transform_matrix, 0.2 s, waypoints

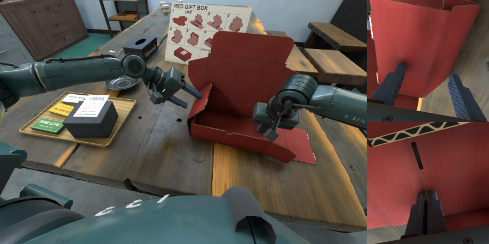R 515 -126 17, 30 0 -95, -2 100 0, 2. L 500 130 92, 32 -71 -63, 0 67 -75, 60. Base. Head 18 47. Camera 103 25 417, 65 21 -73, 31 -95 0
right matrix: -0.952 -0.019 0.304 0.515 -0.018 1.000 0.004 -0.126 -0.304 -0.001 -0.953 0.017; gripper: 0.002
left matrix: -0.948 -0.003 0.317 0.500 -0.239 0.666 -0.707 0.130 -0.209 -0.746 -0.633 0.092; gripper: 0.060
base: 0.000 0.000 0.000
head: 0.319 0.816

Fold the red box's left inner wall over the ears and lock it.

right matrix: -0.958 -0.022 0.285 0.512 -0.022 1.000 0.004 -0.125 -0.285 -0.003 -0.959 0.000; gripper: 0.000
left matrix: -0.920 -0.007 0.392 0.503 -0.280 0.712 -0.644 0.104 -0.274 -0.702 -0.657 0.077; gripper: 0.056
